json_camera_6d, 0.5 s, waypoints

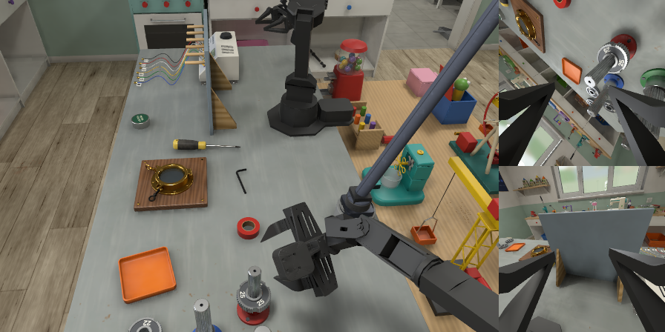R 45 -466 1259, -90 41 -16, -39 -58 71, 66. L 41 168 687, -67 35 66, 34 93 -15, 66. Camera 770, 1 -75 -66
{"right": {"position": [0.045, -0.466, 1.259], "rotation": [-0.198, -0.702, -0.684, -0.387, -0.585, 0.713], "gripper": 0.066}, "left": {"position": [0.041, 0.168, 0.687], "rotation": [0.663, -0.126, 0.738, 0.344, 0.927, -0.150], "gripper": 0.066}}

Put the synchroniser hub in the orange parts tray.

{"right": {"position": [0.045, -0.466, 1.259], "rotation": [-0.197, -0.701, -0.685, -0.388, -0.586, 0.711], "gripper": 0.066}, "left": {"position": [0.034, 0.196, 0.727], "rotation": [0.677, 0.470, 0.566, 0.000, 0.770, -0.638], "gripper": 0.066}}
